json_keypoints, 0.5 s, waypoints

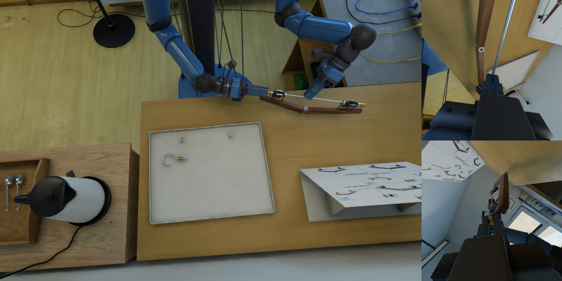R 432 -45 146, 68 74 0, -55 51 -66, 13. L 534 77 155, 10 -57 -81, 64 -59 49, 4. Base. Camera 700 -437 897, -27 16 -95, 54 84 -2
{"right": {"points": [351.2, -133.1, 145.7, 441.5, -53.1, 156.4, 423.2, -36.3, 134.7]}, "left": {"points": [522.4, 145.6, 252.5, 542.0, 69.7, 160.9, 526.6, 83.7, 149.1]}, "base": [0.0, 0.0, 0.000]}

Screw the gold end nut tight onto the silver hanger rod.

{"right": {"points": [350.6, -133.0, 145.2, 438.7, -51.0, 141.8, 425.0, -38.4, 149.0]}, "left": {"points": [522.1, 145.5, 253.2, 540.7, 71.0, 160.5, 527.8, 82.7, 150.7]}, "base": [0.1, 0.1, 0.000]}
